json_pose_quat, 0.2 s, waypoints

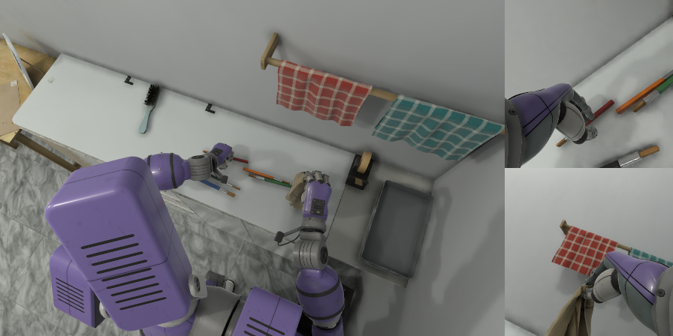R 460 -155 1097, 72 29 -63, 66 -1 75, 0, tips 15 42 125, 22 51 126, 5 48 126, -13 47 121. L 493 162 847, 2 1 -100, -100 0 -2, 16, tips 15 -31 124, 21 -62 125, 4 -63 125, -13 -63 122. Base. Camera 144 -190 1965, 30 21 -93, 39 -92 -8
{"right": {"position": [0.460, -0.155, 1.097], "rotation": [0.193, 0.596, 0.676, 0.387], "gripper": 0.000, "thumb": [0.015, 0.042, 0.125], "index": [0.022, 0.051, 0.126], "middle": [0.005, 0.048, 0.126], "ring": [-0.013, 0.047, 0.121]}, "left": {"position": [0.493, 0.162, 0.847], "rotation": [0.010, -0.707, 0.707, -0.006], "gripper": 0.016, "thumb": [0.015, -0.031, 0.124], "index": [0.021, -0.062, 0.125], "middle": [0.004, -0.063, 0.125], "ring": [-0.013, -0.063, 0.122]}, "base": [0.000, 0.000, 0.000]}

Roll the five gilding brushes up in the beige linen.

{"right": {"position": [0.460, -0.155, 1.096], "rotation": [0.191, 0.597, 0.677, 0.385], "thumb": [0.017, 0.063, 0.116], "index": [0.020, 0.038, 0.120], "middle": [0.005, 0.040, 0.122]}, "left": {"position": [0.504, 0.135, 0.833], "rotation": [0.000, -0.714, 0.700, 0.001], "index": [0.021, -0.062, 0.126]}}
